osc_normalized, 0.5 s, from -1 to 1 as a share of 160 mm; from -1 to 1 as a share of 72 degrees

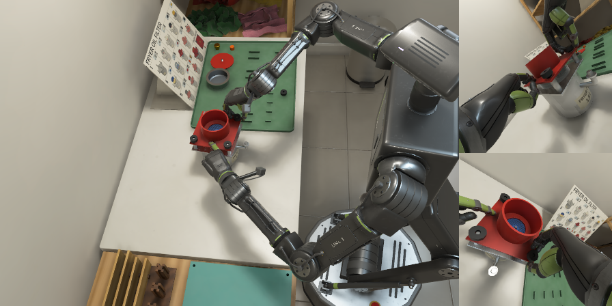R 559 -146 924, -1 0 -100, 99 -14 -1, 29, tips 14 25 125, 23 68 125, 6 69 125, -10 40 66, -21 39 59. L 591 30 875, 41 -40 -82, -59 56 -58, 0, tips 33 -78 95, 29 -110 121, 5 -40 64, -10 -38 58, -22 -37 55. Base. Camera 199 757 2087, 24 -52 -82, -95 -29 -9

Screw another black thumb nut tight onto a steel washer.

[0.004, 0.007, -0.007, 0.000, 0.000, 0.008, 0.60, 0.005, 0.037, 0.000, 0.001, -0.020, 0.000, 0.000, -0.026, 0.000, 0.000, 0.000, 0.000, 0.000, 0.000, 0.000, 0.001, 0.002, -0.001, 0.000, 0.000, 0.000, 1.00, 0.000, 0.000, 0.000, 0.000, 0.000, 0.000, 0.000, 0.000, 0.000, 0.000, 0.000, 0.000, 0.000, 0.000, 0.000, 0.000, 0.000, 0.000]
